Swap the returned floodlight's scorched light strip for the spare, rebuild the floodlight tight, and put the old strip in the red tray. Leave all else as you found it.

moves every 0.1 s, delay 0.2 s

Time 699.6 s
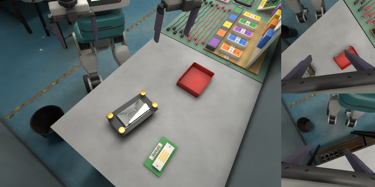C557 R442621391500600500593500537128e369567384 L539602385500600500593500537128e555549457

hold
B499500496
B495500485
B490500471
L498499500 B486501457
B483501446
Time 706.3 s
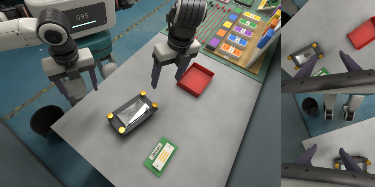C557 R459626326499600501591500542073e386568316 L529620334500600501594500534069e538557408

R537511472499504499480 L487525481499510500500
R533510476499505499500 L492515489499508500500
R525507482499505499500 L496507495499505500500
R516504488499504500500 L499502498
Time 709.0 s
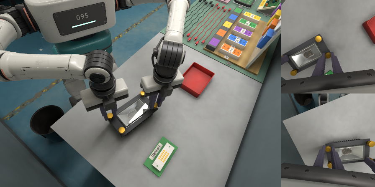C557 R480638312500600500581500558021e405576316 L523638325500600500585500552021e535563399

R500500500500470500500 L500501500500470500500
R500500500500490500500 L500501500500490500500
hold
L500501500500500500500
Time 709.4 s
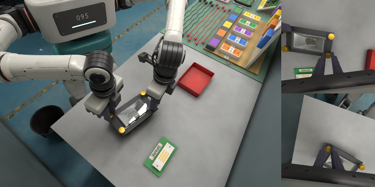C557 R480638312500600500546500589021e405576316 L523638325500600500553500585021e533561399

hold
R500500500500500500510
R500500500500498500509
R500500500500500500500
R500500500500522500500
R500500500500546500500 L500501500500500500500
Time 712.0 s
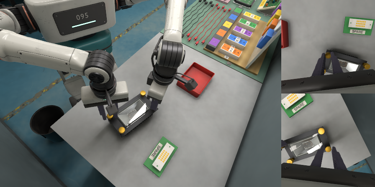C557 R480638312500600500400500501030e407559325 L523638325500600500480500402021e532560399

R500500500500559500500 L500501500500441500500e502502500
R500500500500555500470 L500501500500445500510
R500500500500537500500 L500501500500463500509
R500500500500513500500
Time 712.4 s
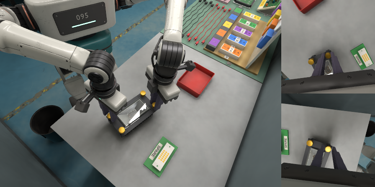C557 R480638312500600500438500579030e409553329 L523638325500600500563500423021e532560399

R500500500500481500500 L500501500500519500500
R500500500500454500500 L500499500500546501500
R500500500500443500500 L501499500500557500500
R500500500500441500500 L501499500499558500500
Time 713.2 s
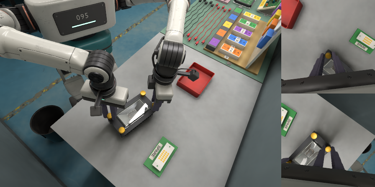C557 R480638312500600500400500501021e407559324 L523638325500600500479500402030e536566399

R500500500500441500500 L500501500500558500500
R500500500500441500500 L500500500500558500500e503505500
R500500500500441500500 L500500500500559501500
R501500500500441500500e501507497 L500500500500559500500
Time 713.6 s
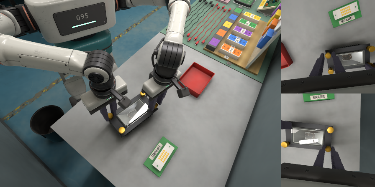C557 R480638312501600500437500422021e405565321 L523638325500600501411500455030e538569398

R501500500500441500500 L500501500500559500500
R501500500500441500500 L500500500500559501500
R500500500500442500500 L501500500500558501500
R500500500500442500500 L500500500499558500500e502503500
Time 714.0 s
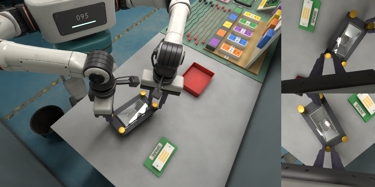C557 R480638312500600500521500402021e406569319 L523638325500600500409500542030e539572398

R500500500500441500500 L500500500499559500500
R501500500500441500500 L500500500500559500500
R501500500500441500500e499503499 L500500500500559500500
R500499500500441500500 L499500500500559500500
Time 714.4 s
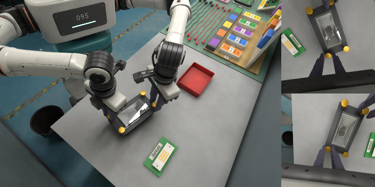C557 R480638312500600500589500455021e406573317 L523638325500600500476500597030e540575398

R500500500500441500500 L500500500500559500500
R500500500500441500500 L500500500500559500500
R500499500500441500500 L500500500500558500500
R500499500500445500510 L500500500500555500470e500501500
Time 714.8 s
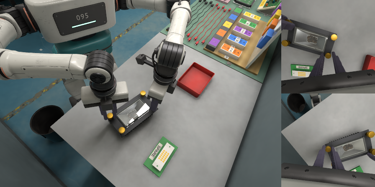C557 R480638312500600500591500542021e406575317 L523638325499600500561500579030e541577398

R500499500500463500509 L500500500500537500500
R500500500500482500500 L500500500500518500500
hold
R500500500500499500500
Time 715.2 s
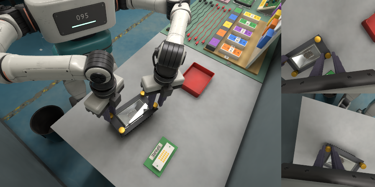C557 R480638312500600500545500589029e406577316 L523638325499600500597501525030e541578397

hold
L500500500500500499500
hold
hold
R500500500500525500500 L500500500500475500500
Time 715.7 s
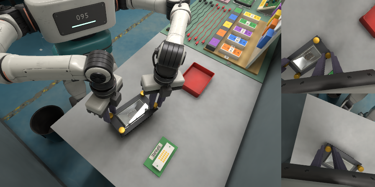C557 R480638312500600500542500591030e406577316 L523638325500600500598500522021e541578397

R500500500500550500500e499493502 L500500500500450500500
R500500501500558500500 L500500500500442500500
R500500501500558500500 L500500500500442500500
R500500500500559499500 L500500500500441500500
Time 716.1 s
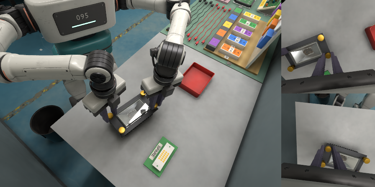C557 R480638312500600500580500560030e406575317 L523638325500600500576500565021e541577398

R500500500500559499500e499492503 L500500500500441500500e499493501
R500500500501559500500 L500500500500441500500
R501500500501559500500 L500500500500441500500
R500500500500558500500 L500500500501441500500
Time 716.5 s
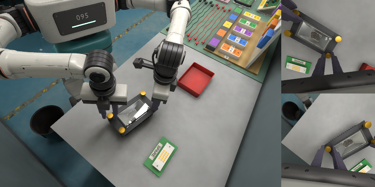C557 R480638312500600500597500476030e405572318 L523638325500600500497500600021e540574398

R499500500500558500500e500489504 L500500500501441500500
R500500500500559500500 L500500500500441500500
R500500500500559500500 L500500500500442500500e497491502
R500500500500559500500 L500500500500442500500
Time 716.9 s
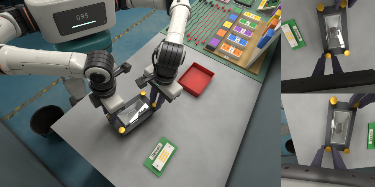C557 R480638312500600500542500409030e406568319 L523638325500600500420500560021e539572398

R500500500500559500500 L500500500500441500500
R501500500500559500500 L500500500500441500500
R500500500500558500500e501488506 L500500500500441500500
R500500499500558500500 L500500500500441500500
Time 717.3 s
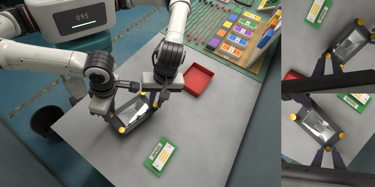C557 R480638312500600500455500411030e406565321 L523638325500600500403500476021e538569399

R500500500500559500500 L500500500500441500500
R500500500500559500500 L500500500501441500500e494492500
R500500500500559500500 L500500500501441500500
R500500500500559500500 L500500500500441500500
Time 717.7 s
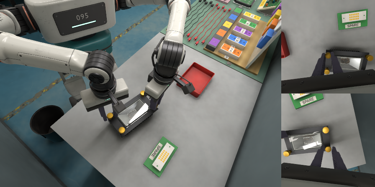C557 R480638312500600500402500479030e407560324 L523637325500600500459500409021e536566399

R500500500500558500500e505486510 L500500500500442500500
R500500500500558500500 L500500500501442500500
R500500500500555500470 L500500500501445500510e491490500
R500500500500538500500 L500500500501462500509
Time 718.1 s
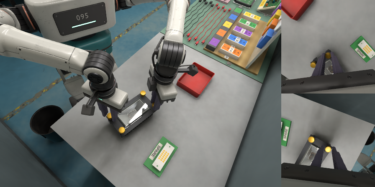C557 R481638312501600500422501563030e408554328 L523637325499600500545500411021e534562399

R500500500500514500500 L500500500500486500500
R500500500500481501500 L500500500500519500500
R500500500500454501500 L500501500500546500500
R500500500500443500500 L500501500500557500500
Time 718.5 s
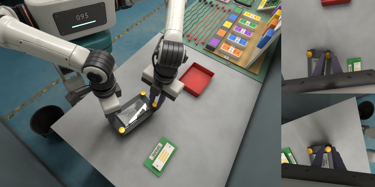C557 R481638312501600500453501588021e409553329 L523637325499600500576500435025e533561399

R500500500501441500500 L500500501500559500500
R500500500501441500500 L500500500500559500500
R500500500500441500500 L500500500500558500500
R500500500500441500500e497509494 L500500500499558500500
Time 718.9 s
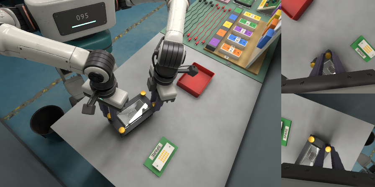C557 R480638312500600500403500523021e407559324 L523638325499600500501500400030e536565399

R500500500500441500500 L500500500499559500500
R500500500500442500500 L500500500500559500500e502505499
R500500500500442500500 L500500500500559500500
R500500500500441500500 L500500500500559500500
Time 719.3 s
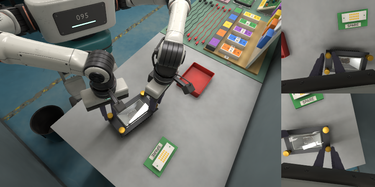C557 R480638312500600500421500438021e406563321 L523638325500600500423500436030e538568399

R500500500500441500500 L500500500500559500500
R501500500500441500500e500507497 L500500500500558500500
R501500500500441500500 L500500500500558500500
R501500500500441500500 L501500500500559500500
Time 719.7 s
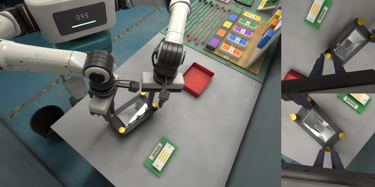C557 R480638312500600500499500400021e405568319 L523638325500600500402500521030e539571398

R500500500500441500500 L500500500500559500500
R500500500500441500500 L500500500500559501500e501503500
R500500500500441500500 L500500500500559500500
R500500500500442500500e501506498 L500500500500559500500
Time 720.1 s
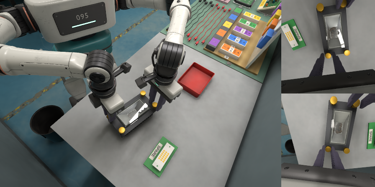C557 R480638312500600500577500437021e405572318 L523637325500600500455500589030e540574398

R500500500500441500500 L500500500500559500500
R500500500500441500500 L500500500500558500500
R500500500500441500500 L500500500500558500500
R500500500500441500500e501504499 L500500500500559500500
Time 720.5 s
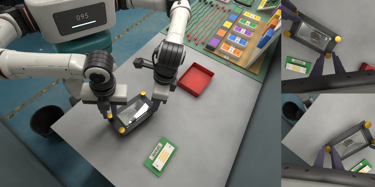C557 R480638312500600500598500521021e405575317 L524637325500600500541500591030e541576398

R500500500500445500510 L500500500500555500470
R500500500500463500509 L500500500500537500500
R500500500500482500500 L500501500500518500500
L500500500500506500500
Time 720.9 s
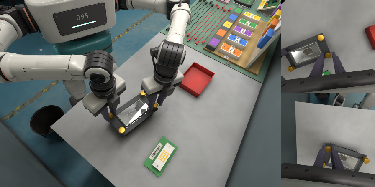C557 R480638312500600500551500586025e406577316 L523637325500600500595500531030e541578397

hold
hold
hold
hold
hold
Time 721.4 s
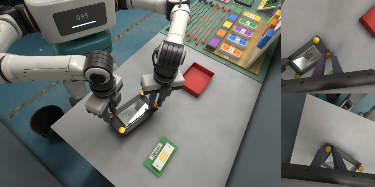C557 R480638312500600500543500590030e406577316 L523638325500600500598500522021e541579397

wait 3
R500500500500524500500 L500500500500475500500
R500500500500549500500 L500500500500451500500e499493501
R500500500500558500500 L500500500500442500500
R500500500500559500500 L500500500500441500500
R500500500500559500500e500491503 L500500500501441500500
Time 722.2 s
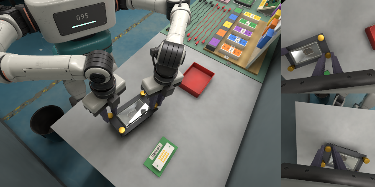C557 R480637312500600500579500561030e405576316 L523637325500600500576500564021e541576398

R500500501500559500500 L500500500501441500500
R500500500500559500500 L500500500500442500500
R500500500500559500500 L500500500500442500500
R500500500500559499500e500491503 L500500500500441500500e498491501
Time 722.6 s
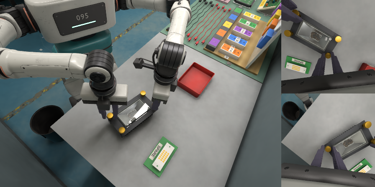C557 R480638312500600500597500476030e406572318 L523637325500600500497500600021e540575398

R500500500500558499500 L500500500500441500500
R500499500500558500500 L500500500501441500500
R500500500501559500500 L500500500501441500500
R500500499500559500500e500490505 L500500500500441500500
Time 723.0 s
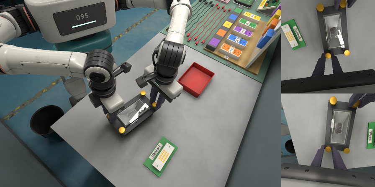C557 R480638312500600500542500409030e406569319 L523637325500600500420500561021e539572398

R500500500500559500500 L500500500500441500500
R500500501500559500500 L500500500500441500500e496491500
R500500500500559500500 L500500500500441500500
R500500500500558500500 L500500500500441500500
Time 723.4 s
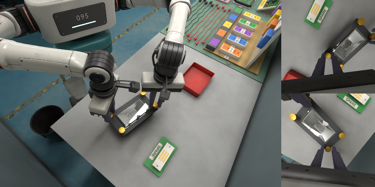C557 R480637312500600500455500411030e406565321 L523637325500600500403500475021e538569399

R501500500500558500500 L500500500501442500500
R500500500500559500500e503487508 L500500500501442500500
R500500500500559500500 L500500500500441500500
R500500500500558500500 L500500500500441499500e493489500
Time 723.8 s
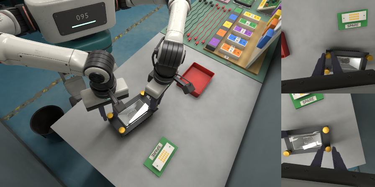C557 R481638312500600500400500490030e407560323 L523637325499600500469500405021e536566399

R500500500500559500500 L500500500501441499500
R500500500500559500500 L500500500501441500500
R500500500500555500470 L500500500500445500510
R500500500500537500500 L500500500500463500509
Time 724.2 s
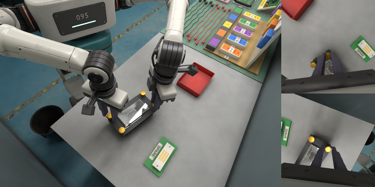C557 R480637312501600500423500564030e408555327 L523637325500600500545500411021e534562399

hold
R500500500500481501500 L501500500500519500500
R500500500500454501500 L501500500500546500500
R500500500500443500500 L500500500500557500500
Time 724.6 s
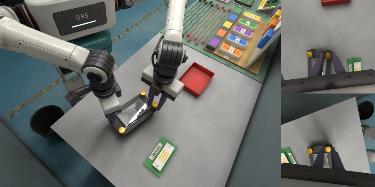C557 R481637312500600500453500589021e409554328 L523637325500600500576500435030e533561399

R500500500500441500500e495510493 L499500500500558500500e504507499
R500500500500441500500 L500500500500559500500
R500500500500441500500 L501500500500559500500
R500500500501441500500 L500500500500559500500
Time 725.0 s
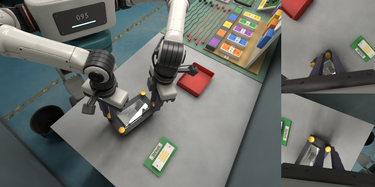C557 R480637312500600499403500523021e407559324 L523637325500600500502500400030e536565399

R500500500501441500500 L500500500500559500500
R500500500500442500500e498508495 L500501500500558500500
R500500500500442500500 L500500500499558500500
R500500500500441500500 L500500500499559500500
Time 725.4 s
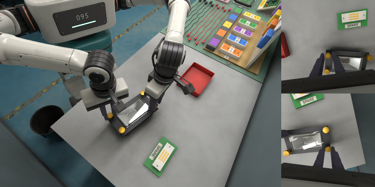C557 R480637312500600500421500438021e406564321 L524637325500600500423500436030e538569398

R500500500500441500500 L500500500500559500500e502505500
R501500500500441500500 L500501500501559500500
R501500500500441500500 L499500500500559500500
R501500500500441500500e499505498 L500500501500559500500
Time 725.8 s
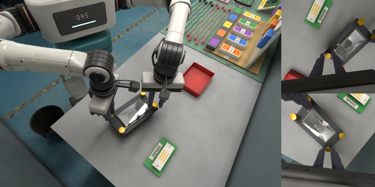C557 R480637312500600500499500400021e406568319 L524637325500600500402500520030e539571398

R500500500500441500500 L500500501500559500500
R500500500500441500500 L500500500500558501500
R500500500500441500500 L500500500500558500500
R500500500500441500500 L500500500500559500500e500503499
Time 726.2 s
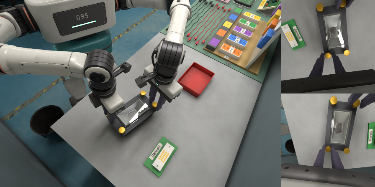C557 R480637312500600500577500437021e405571318 L523637325500600500455500589030e540574398

R500500500500442500500 L500500499500559500500
R500500500500442500500 L500500500500559500500
R500500500500441500500e501503499 L500500500500559500500
R500500500500441500500 L500500500500559500500
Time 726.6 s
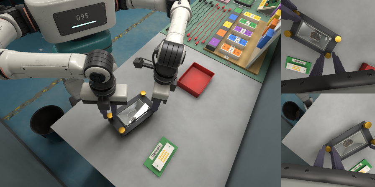C557 R480637312500600500598500520021e405575316 L523637325500600500541500591030e541576398

R500500500500445500510 L500500500500555500470
R500500500500462500509 L500500500500537500500
R500500500500482500500 L500500500500517500500
R500500500500494500500 L500500500500506500500
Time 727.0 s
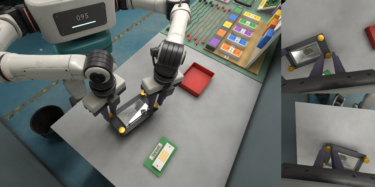C557 R480637312500600500551500586021e406577316 L523637325499600500595500531026e541578397

hold
hold
hold
hold
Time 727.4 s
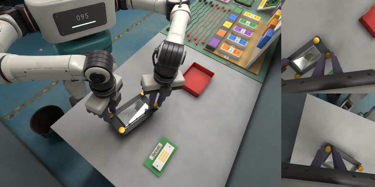C557 R480637312500600500542500591030e406577316 L523637325499600500598500522021e541579397

R500500500500525500500 L500500500500475500500
R500500500500550500500 L500500500500450500500e499493501
R500500500500558500500 L500500500500442500500
R500500500500558500500 L500500500500442500500
R500500500500559500500e500491503 L500500500500441500500
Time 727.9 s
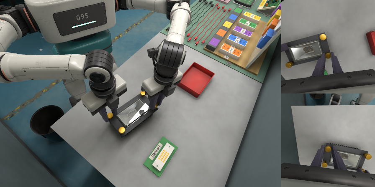C557 R480637312500600500586500551030e405576316 L523637325499600500569500573021e541577398

R500500500500559500500 L500500500501441500500
R500500500500559500500 L500500500501441500500
R500500500500559499500 L500500500500441500500
R500500500500559499500e499491503 L500500500500441500500e498492501
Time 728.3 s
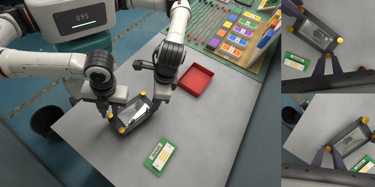C557 R480637312500600500594500465030e406573318 L523637325499600500486500599021e540575398

R500500500501559500500 L500500500500441500500
R500499500500558500500 L500500500501441500500
R500500500500558500500 L500500500501441500500
R500500500500559500500 L500500500500441500500
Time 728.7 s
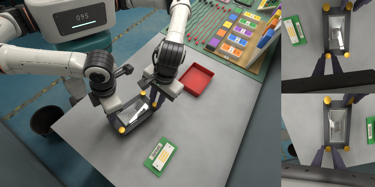C557 R480637312500600500532500405030e406569319 L523637325500600500414500551021e539572398

R500500500500559500500e501489505 L500500500500442500500e497491501
R500500500500559500500 L500500500500442500500
R500500500500559500500 L500500500500441500500
R501500500500559500500 L500500500500441500500
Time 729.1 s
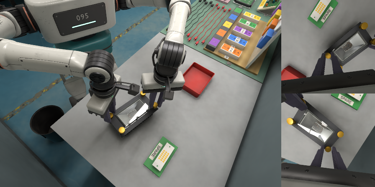C557 R480637312500600500445500416030e406565321 L523637325500600500406500465021e538569399

R500500500500558500500e502487507 L500500500501441500500
R500500500499558500500 L500500500501441500500
R500500500500559500500 L500500500500441500500
R500500500500559500500 L500500500500441499500e493490501
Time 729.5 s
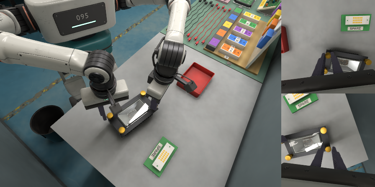C557 R480637312500600500401500490030e407560324 L523637325499600500469500405021e536566399

R500500500500559500500 L500500500501441500500
R500500500500559500500 L500500500500442500500
R500500500500555500470 L500500500501445500510
R500500500500537500500 L500500500501462500509
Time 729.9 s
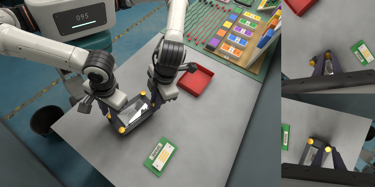C557 R480637312500600500430500572030e408556327 L523637325500600500555500416021e534562399

R500500500500513500500 L500500500500486500500
R500500500500481500500 L500500500500519500500
R500500500500454500500e497507494 L500500500500546500500
R500500500500443500500 L500500500500557500500
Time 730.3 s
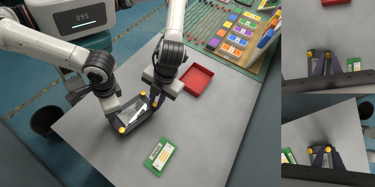C557 R480637312500600500446500584021e408555328 L523637325500600500571500429030e533562399

R500500500500441500500 L500500500500559500500
R500500500500441500500 L500500500500559500500e504505500
R500500500500441500500 L500501500500559500500
R500500500500441500500 L500500500499559500500
